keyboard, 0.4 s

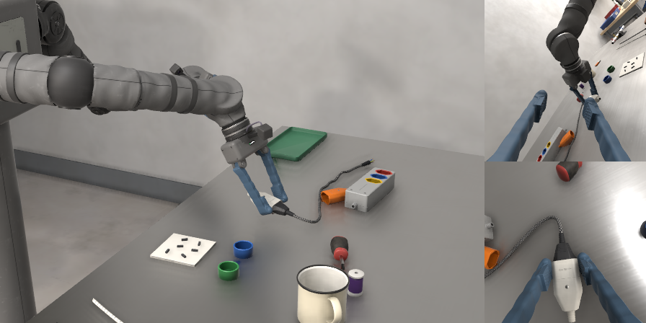R 62 641 1336, 43 88 -20, -63 13 -76, 39. L -57 499 1602, 34 -5 -94, -48 85 -22, 56. Camera 689, 0 38 93, 100 1 0

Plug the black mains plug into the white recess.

R> d3 f22 s5 k5 e1 l1 x10
